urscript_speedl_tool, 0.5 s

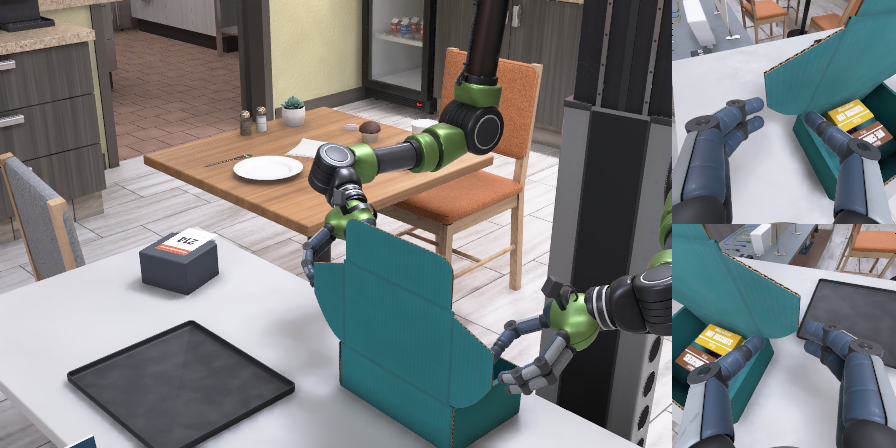R -13 656 1267, -30 53 -80, -94 0 35, 44, tips 0 -31 145, 12 30 146, -12 30 146. L 225 656 997, -82 53 -19, -23 0 97, 44, tips 0 31 145, 12 -30 147, -12 -30 147. Base. Camera 825, 0 40 92, 100 1 0

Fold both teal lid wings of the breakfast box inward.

speedl(in_tool([0.032, -0.027, 0.053, -0.08, 0.00, 0.05]), a=5) # right
rq_move(165) # right
set_thumb([0.000, 0.000, 0.000]) # right
set_index([0.000, 0.000, 0.000]) # right
set_middle([0.000, 0.000, 0.000]) # right
speedl(in_tool([0.031, 0.023, 0.050, 0.09, 0.02, -0.05]), a=5) # left
rq_move(165) # left
set_thumb([0.000, 0.000, 0.000]) # left
set_index([0.000, 0.000, 0.000]) # left
set_middle([0.000, 0.000, 0.000]) # left
set_base([0.000, 0.000, 0.000])
